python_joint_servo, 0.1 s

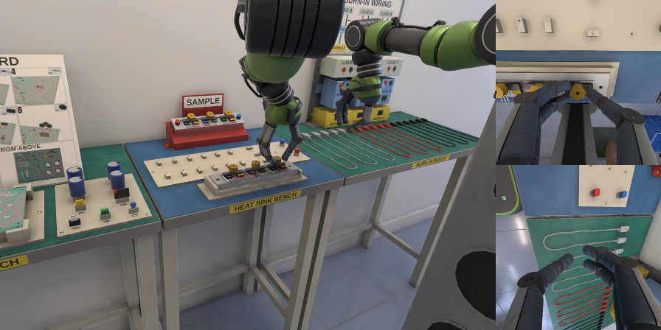R joints 4 -6 96 -7 -110 -9, 432 -263 119, 34 -4 -94, 94 10 33, 13, tips 0 -16 146, 12 15 147, -12 14 146. L joints -27 4 74 40 -67 100, 418 -25 60, -1 1 -100, -9 -100 -1, 24, tips 0 21 145, 12 -20 147, -12 -20 147. Torso joints 829. Base. Camera -190 427 392, 77 -46 -43, -48 -87 7
right.servo_j([0.075, -0.102, 1.680, -0.127, -1.920, -0.166])
right.gripper.move(0.013)
right.move_thumb(0.000, -0.016, 0.146)
right.move_index(0.012, 0.015, 0.147)
right.move_middle(-0.012, 0.014, 0.146)
left.servo_j([-0.473, 0.066, 1.290, 0.698, -1.174, 1.739])
left.gripper.move(0.024)
left.move_thumb(0.000, 0.021, 0.145)
left.move_index(0.012, -0.020, 0.147)
left.move_middle(-0.012, -0.020, 0.147)
torso.move(0.829)
base.move(0.000, 0.000, 0.000)

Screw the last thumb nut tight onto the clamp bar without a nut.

right.gripper.move(0.014)
right.move_index(0.012, 0.015, 0.146)
right.move_middle(-0.012, 0.015, 0.146)
left.servo_j([-0.535, -0.021, 1.390, 0.498, -0.825, 2.315])
left.move_thumb(0.000, 0.022, 0.145)
left.move_index(0.012, -0.020, 0.146)
